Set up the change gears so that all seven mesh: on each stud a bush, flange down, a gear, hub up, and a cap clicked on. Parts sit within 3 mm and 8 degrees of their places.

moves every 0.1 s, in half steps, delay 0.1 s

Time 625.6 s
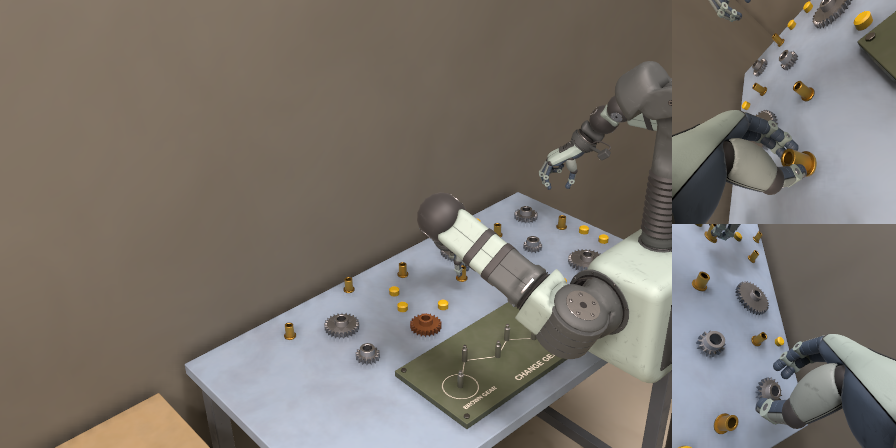C531 R627762725500600500401500515034t513516604i520562605m505563605r492534556e692697668 L557781663500600500449500414012t513473604i520447605m506447605r492466550e537696584

R525576520501480499500 L532478395500518500500
R515564511500484500500 L534480390500520500500
R510552504500488500500 L535480389499520499500
R503538500501490501500 L536482390499520499500r500499499e481472437
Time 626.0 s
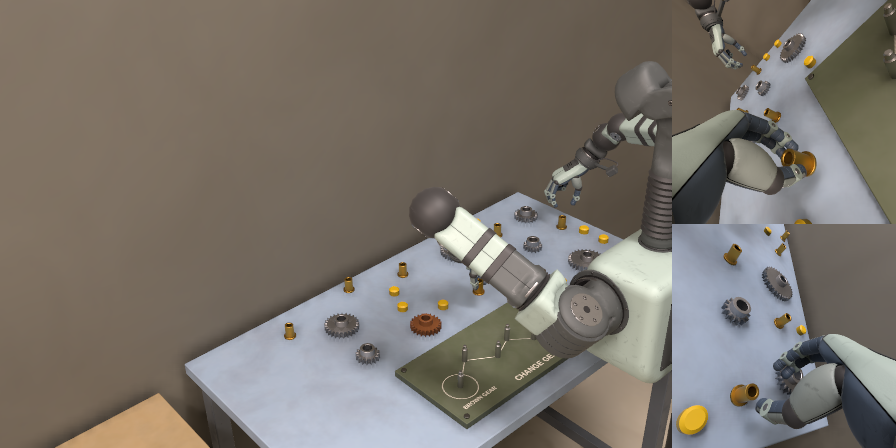C531 R632778730500600499400500501034t513516604i520562605m505563605r492534556e687705672 L564777642500600500438500421012t513473604i520447605m506447605r492465548e532686571

R501522499 L534484396500518500500e483478441
R500508497 L530486406500516500500e489482447
L525490418499514499500
L520494432499512499500
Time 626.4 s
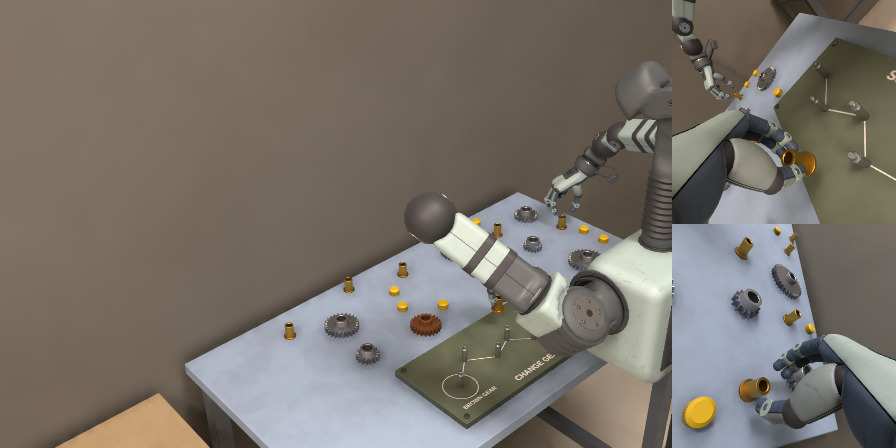C531 R632782730500600500400500498034t513516604i520562605m505563605r492534556e685708673 L571774622500600501429500430012t513473604i520447605m506447605r492464547e529680558

L516498450500508500500
L511502467499506501500
L506504481
L504502490
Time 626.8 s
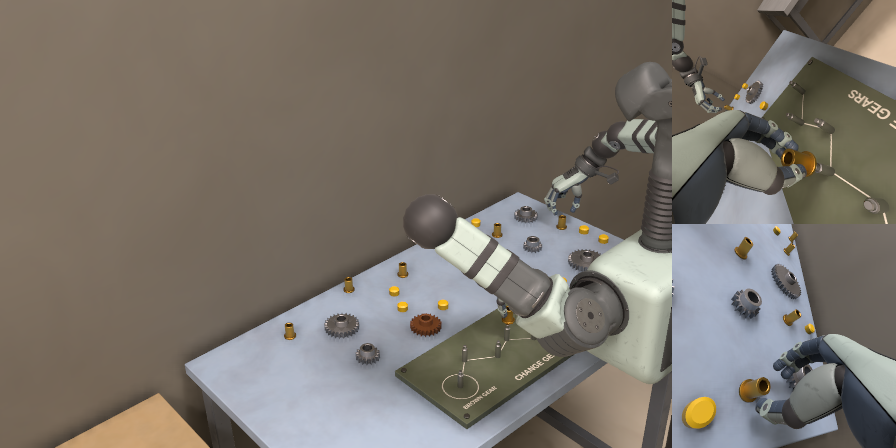C531 R632782730500600500400500498034t513516604i520562605m505563605r492534556e685708673 L575774612500600500425500434012t513473604i520447605m506447605r492464547e528678552

hold
hold
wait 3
R500496494
R500494494
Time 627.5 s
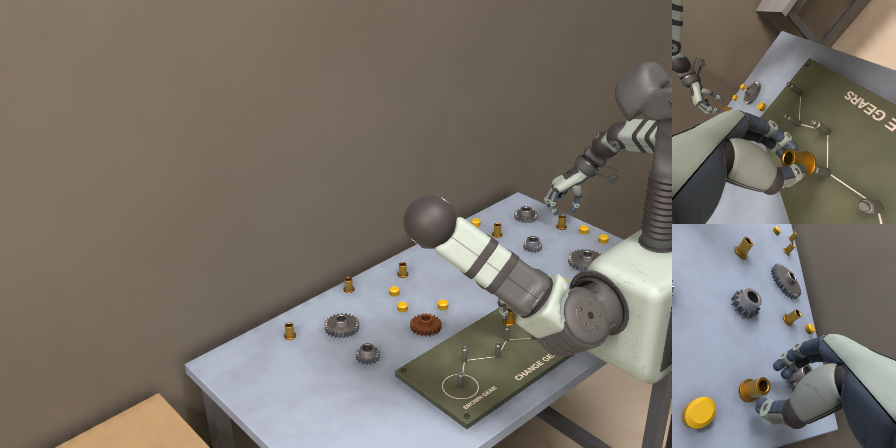C531 R632782730500600500400500498034t513516604i520562605m505563605r492534556e685708673 L575774612500600500425500434012t513473604i520447605m506447605r492464547e528678552

hold
hold
hold
L496502496
L493508496
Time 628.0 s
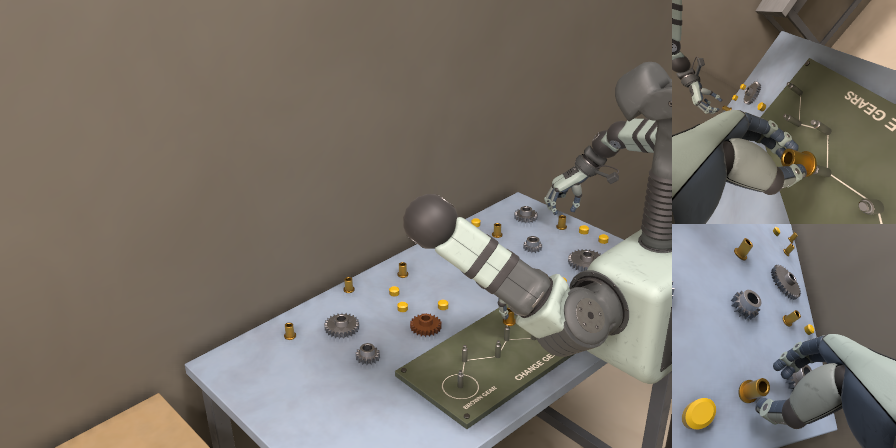C531 R632782730500600500400500498034t513516604i520562605m505563605r492534556e685708673 L575774612500600500425500434012t513473604i520447605m506447605r492464547e528678552

L494514497
L497520497
L500528497
L500534497
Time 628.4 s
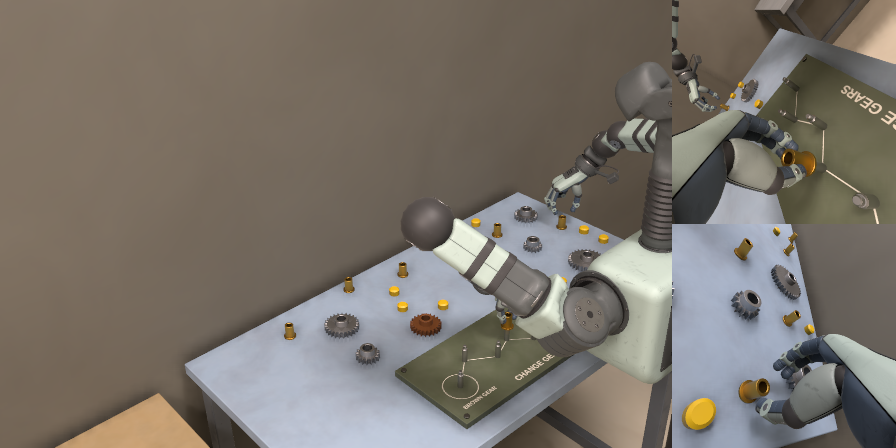C531 R632782730500600500400500498034t513516604i520562605m505563605r492534556e685708673 L574778612500600500425500434012t513473604i520447605m506447605r492464547e527680553

L500534497
L500530497501500499500
L500522497
L500516497
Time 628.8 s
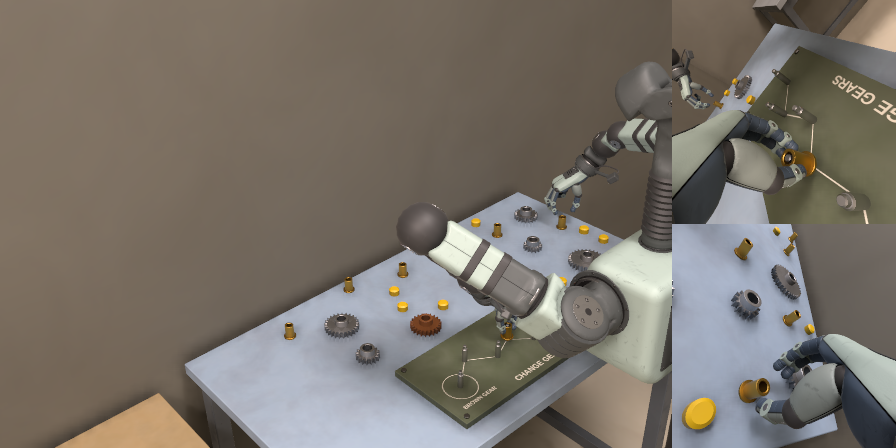C531 R632782730500600500400500498034t513516604i520562605m505563605r492534556e685708673 L574785612500600500425500434012t513473604i520447605m506447605r492464547e526685557

hold
hold
hold
R498514496t500501500i500498500m500498500 Lt501491498i499505499m500504499
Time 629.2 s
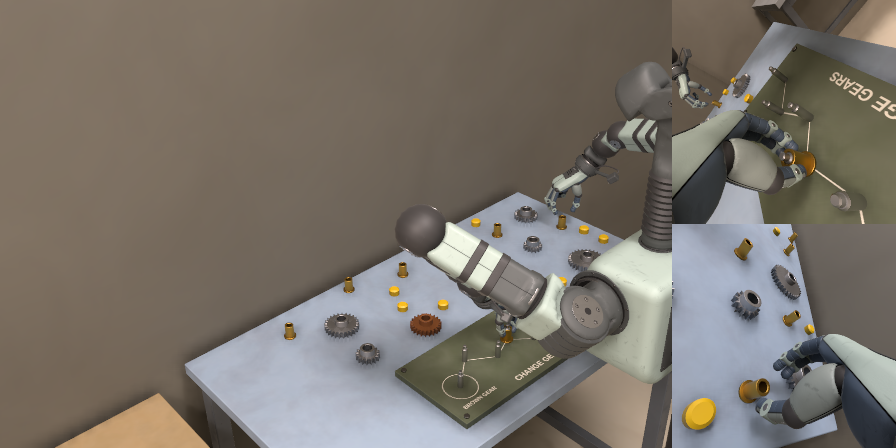C531 R632782730500600500400500498034t513516604i520562605m505563605r492534556e685708673 L574786612500600500425500434012t513473604i520447605m506447605r492464547e525686558

R498530496t500505500i500495500m500495500 L500498497t500497500i500502500m500501500
R498532496i500495500 Lt500501500i500499500m500499500
R500522497i500495500m500495500 L500496497
R501512496t500503500i500495500m500495500 L500488497i500499500m500499500
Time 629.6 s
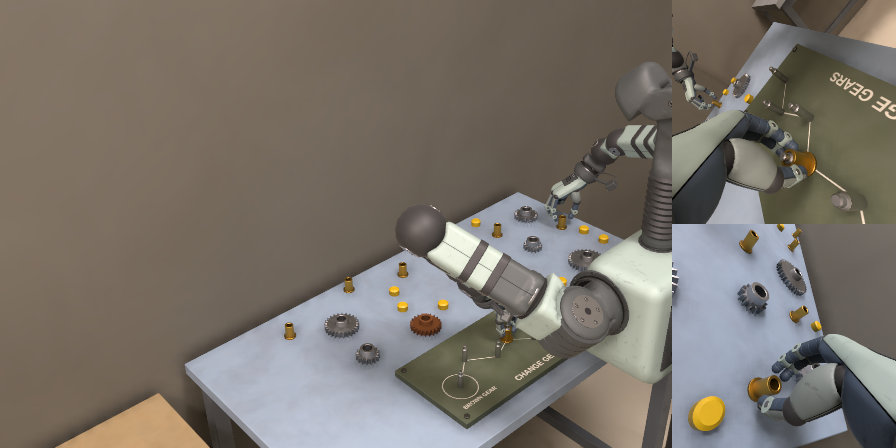C531 R632787729500600500400500498026t513520604i520558605m505559605r492534556e685710674 L574786612500600500425500434015t513474605i520446605m506446605r492464547e525686558

R500504497t500503500i500495500m500495500 L499478499t500501500i500499500m500499500
R500500497500498500500t500503500i500495500m500495500 L490468505500494500500t500503500i500497500m500497500
Rt500503500i500494500m500495500 L477466514500488500500t500508500i500493500m500493500r500501502
R501500496501498499500t500504500i500494500m500495500 L455476529500478500500t500509500i500492500m500492500r500501504
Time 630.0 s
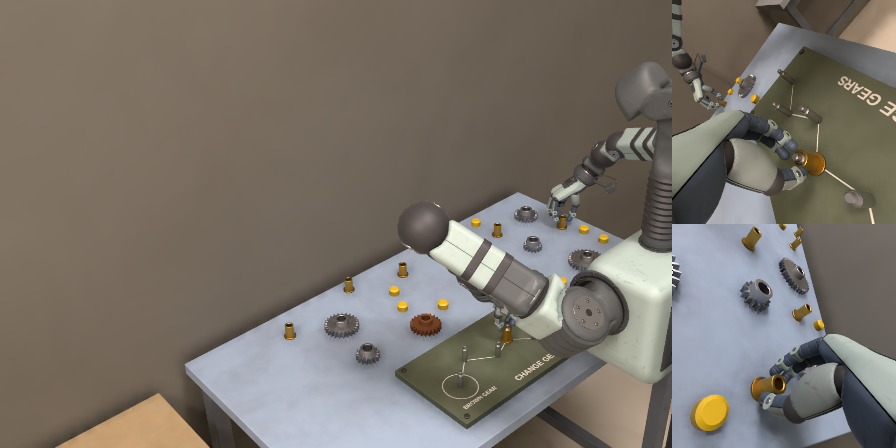C531 R632789730500600500400500497017t513523604i520552606m505553605r492534556e684712674 L573781613500600500427500432019t512476605i520444605m506444605r492464547e526683556

R500498494501496499500t500499500i500499500m500495500 L436488542500470500500r500502505
Rt500502499i500498499m500499499 L425494551500464500500i500498500r500501505e490512496
R500498497500498500500t501507498i499497498m500498498r500500498 L418496556500462500500r500501504
R500490497t501513497i499495498m500497498 L415498559500460500500r500500503
